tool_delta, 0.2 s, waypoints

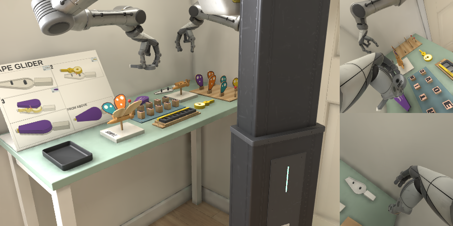R 71 265 1695, 0 100 0, -74 0 67, 62, tips 12 12 134, 25 90 135, 7 90 135, -11 44 71. L -94 272 1374, 0 100 1, -71 1 -71, 39, tips 14 -22 134, 26 -77 136, 7 -77 135, -11 -47 60. Base. Camera 465, -1 34 94, 100 4 0

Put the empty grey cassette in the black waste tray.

R500500500500500500501t500500500i500500500m500501500r500499499 L528548500499501518485t500484497i499508499m500507498r500500500
